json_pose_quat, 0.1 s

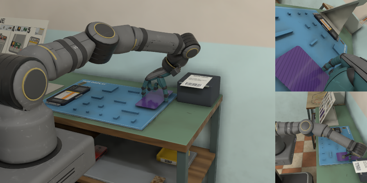R 577 -68 838, 0 2 -100, -1 100 2, 49, tips 13 -4 104, 13 79 105, 5 37 55. Base. Camera -392 -516 1278, 82 44 -36, 46 -89 -3
{"arm": {"position": [0.577, -0.068, 0.838], "rotation": [0.000, -0.003, 1.000, 0.010], "gripper": 0.049, "thumb": [0.013, -0.004, 0.104], "index": [0.013, 0.079, 0.105], "middle": [0.005, 0.037, 0.055]}, "base": [0.000, 0.000, 0.000]}

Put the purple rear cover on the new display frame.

{"arm": {"position": [0.575, -0.064, 0.849], "rotation": [0.001, -0.003, 1.000, 0.011], "gripper": 0.034, "thumb": [0.014, 0.006, 0.106], "index": [0.013, 0.071, 0.106], "middle": [0.005, 0.038, 0.053]}}
